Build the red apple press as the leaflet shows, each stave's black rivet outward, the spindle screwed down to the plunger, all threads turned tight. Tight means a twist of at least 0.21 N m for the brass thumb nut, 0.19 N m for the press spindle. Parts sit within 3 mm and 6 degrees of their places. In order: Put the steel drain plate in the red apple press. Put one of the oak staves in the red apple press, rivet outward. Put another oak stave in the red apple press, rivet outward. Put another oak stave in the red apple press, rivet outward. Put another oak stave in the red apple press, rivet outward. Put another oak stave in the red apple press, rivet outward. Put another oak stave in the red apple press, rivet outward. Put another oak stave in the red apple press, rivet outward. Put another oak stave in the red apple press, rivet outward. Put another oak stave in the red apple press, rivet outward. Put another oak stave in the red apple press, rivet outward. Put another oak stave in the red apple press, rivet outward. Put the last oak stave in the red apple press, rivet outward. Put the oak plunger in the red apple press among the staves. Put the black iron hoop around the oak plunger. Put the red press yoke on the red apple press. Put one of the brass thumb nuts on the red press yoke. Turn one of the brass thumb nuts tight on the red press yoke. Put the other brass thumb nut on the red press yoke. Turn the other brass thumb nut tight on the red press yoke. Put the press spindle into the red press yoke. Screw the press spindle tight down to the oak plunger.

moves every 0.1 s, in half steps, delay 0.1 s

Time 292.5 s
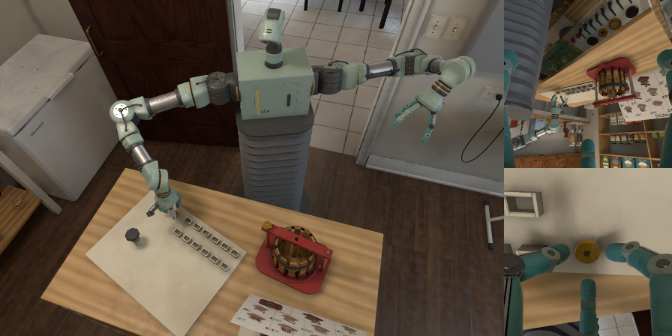C554 R402804414500600500455501589043t500470646i526514646m475515646e370717470 L632728457448582474576529441142t500582647i571459647m429459647e653716532

hold
R503498501
R503500501
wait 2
R501498502
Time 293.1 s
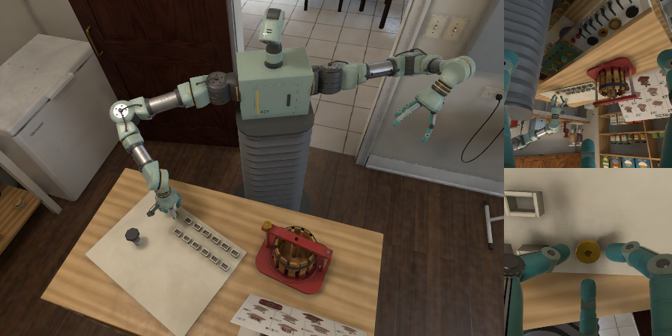C554 R403805414500600499455501589043t500470646i526514646m475515646e370717470 L632728457448582474576529441142t500582647i571459647m429459647e653716532

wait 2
R499512503
R499526503
R499540503
R499542503
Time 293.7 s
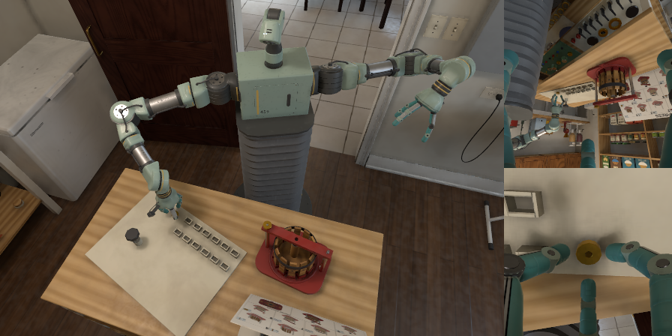C554 R403806414500600500455500589043t500470646i526514646m475515646e370717469 L632728457448582474576529441142t500582647i571459647m429459647e653716532

R499532503500500500500
hold
hold
Rt500503500i497498500m503498500
